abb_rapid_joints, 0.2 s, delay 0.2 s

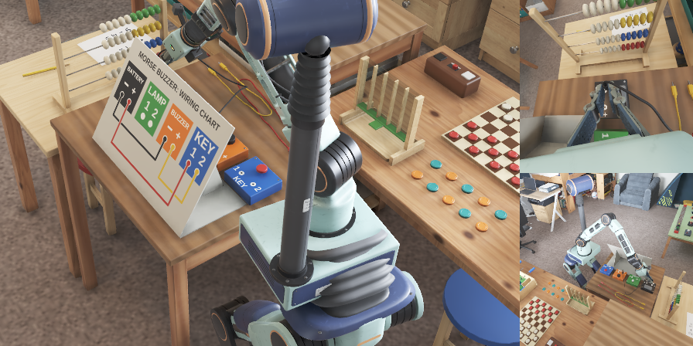R joints -23 41 -28 97 80 28 -81, 711 93 834, 58 24 -78, 35 -94 -4, 11. Torso joints 234. Base. Camera -929 705 2110, 63 -36 -69, -46 -89 4
MoveAbsJ [-23.1,40.8,-27.9,96.9,80.4,27.6,-81.3], vmax, fine, tool0;
g_MoveTo 10.6;
Set_torso [233.6];
Set_base [0.0,0.0,0.0];

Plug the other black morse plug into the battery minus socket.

MoveAbsJ [-23.1,42.4,-25.3,96.5,82.7,25.1,-87.7], vmax, fine, tool0;
g_MoveTo 0.0;
Set_base [0.1,0.1,0.0];
